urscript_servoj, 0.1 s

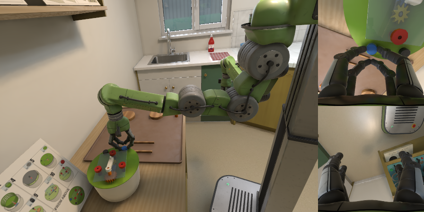R joints 48 -33 40 110 108 162 -30, 251 -385 35, 0 0 -100, 0 100 0, 126, tips 18 -74 147, 18 74 147, -18 74 147, -18 -74 147. L joints 23 17 69 20 131 133 -32, 565 400 138, 0 0 -100, 76 65 0, 21, tips 18 20 146, 18 -17 146, -18 -5 146, -18 6 146. Torso joints 744. Base. Camera 101 813 647, 45 -74 -49, -88 -46 -12
servoj([0.8353, -0.5762, 0.7044, 1.9235, 1.8801, 2.8253, -0.5261]) # right
rq_move(0) # right
set_thumb([0.018, -0.074, 0.147]) # right
set_index([0.018, 0.074, 0.147]) # right
set_middle([-0.018, 0.074, 0.147]) # right
set_ring([-0.018, -0.074, 0.147]) # right
servoj([0.3976, 0.2933, 1.2059, 0.3428, 2.2876, 2.3247, -0.5520]) # left
rq_move(212) # left
set_thumb([0.018, 0.020, 0.146]) # left
set_index([0.018, -0.017, 0.146]) # left
set_middle([-0.018, -0.005, 0.146]) # left
set_ring([-0.018, 0.006, 0.146]) # left
set_torso([0.744])
set_base([0.000, 0.000, 0.0000])

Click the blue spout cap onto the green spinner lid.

rq_move(241) # left
set_thumb([0.018, 0.014, 0.144]) # left
set_index([0.018, -0.010, 0.144]) # left
set_middle([-0.018, 0.003, 0.142]) # left
set_ring([-0.018, -0.003, 0.142]) # left
set_base([0.000, 0.000, -0.0001])
